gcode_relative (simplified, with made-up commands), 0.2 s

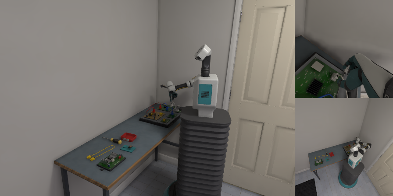R 303 -648 121, -1 -1 -100, -32 -95 1, 22, tips 15 21 124, 15 72 125, 6 44 74, -10 41 66, -21 39 60. Base. Camera 68 1635 888, 21 -93 -31, -97 -22 1

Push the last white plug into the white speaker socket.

G91 G1 X7.2 Y2.8 Z18.9 A-1.4 B1.6 C2.2 S16.0
M100 (thumb) 0.7 6.9 -1.0
M100 (index) 0.6 -5.5 -1.0
M100 (middle) 0.0 0.0 -1.1
M100 (ring) 0.0 0.0 -1.1
